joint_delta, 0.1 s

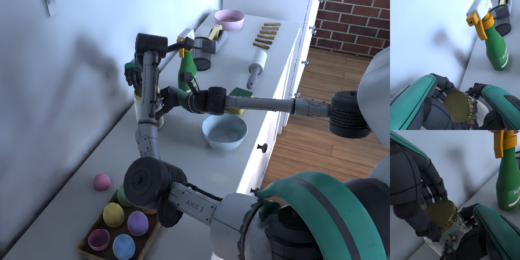R joints 87 -12 -83 40 -150 27 -64, 716 243 854, 23 81 -55, 96 -27 0, 71, tips 15 5 126, 21 92 127, 4 91 125, -12 90 122, -28 91 108. L joints 81 31 -41 71 41 -82 22, 718 245 925, 0 1 -100, -100 -2 0, 64, tips 17 -9 124, 21 -87 125, 3 -89 125, -13 -83 122, -28 -84 109. Torso joints 162. Camera -112 463 1529, 68 -30 -67, -40 -92 0

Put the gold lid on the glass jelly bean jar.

R500501500500503498497486t501535496i499482500m500486498r500500500l500501500 L502506531449627533259485t499458489i499524497m501514498r501506500
